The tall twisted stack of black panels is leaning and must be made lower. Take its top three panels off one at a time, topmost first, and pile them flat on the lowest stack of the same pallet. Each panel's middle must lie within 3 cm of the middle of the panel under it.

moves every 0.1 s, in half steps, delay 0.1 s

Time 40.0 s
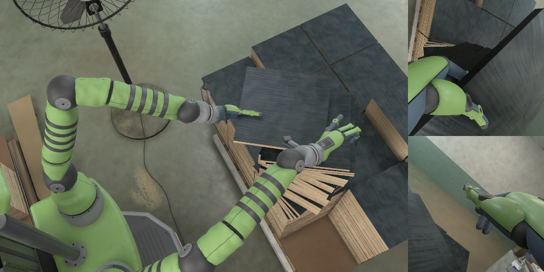C566 R573825375547587514572454551000t573612591i522580622m505584630e463797283 L510830409599505490500408462016t515468647i523434644m505440644e366768399

L483488534503492495500
L468486560503484495500
L458484584501478494500i498523492
L447484608501472494500
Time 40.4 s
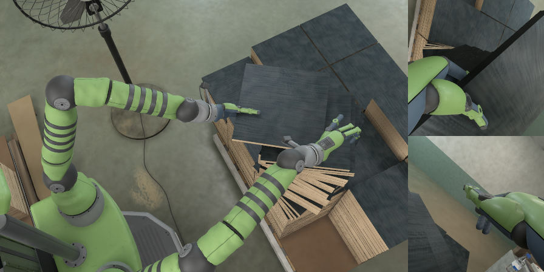C566 R573825374547587514572454551000t573612591i522580622m505584630e463797283 L508831412600505493502408461017t515468647i523434645m505440645e365768399

L440484623503468495500
L436484631503466495500
L433482636503464495500
L432482638503464495500
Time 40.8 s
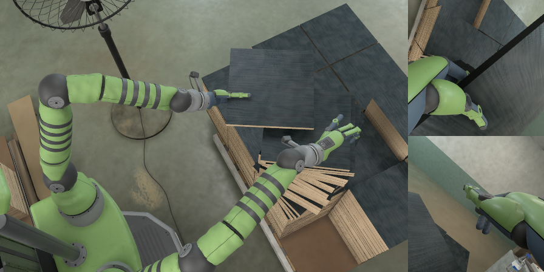C566 R573825375547587514572454551000t573612591i522580622m505584630e463797283 L500830430600505508507408462017t514469647i522434645m505439645e360766400

L432482638502464497500
L432484638502464497500
L433486636502466497500
L433496636505466496500
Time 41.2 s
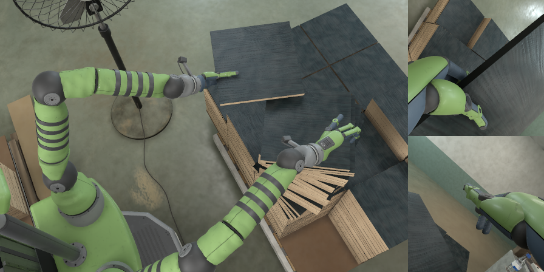C566 R573825375547587514572454551000t573612591i522580622m505584630e464797283 L488829454596505529516408464017t514469646i522434645m505439645e355766402

L434508635505468496500
L436528631505468496500e522510514
L439550622505472496500e535514515
L444576608505478496500e548520517
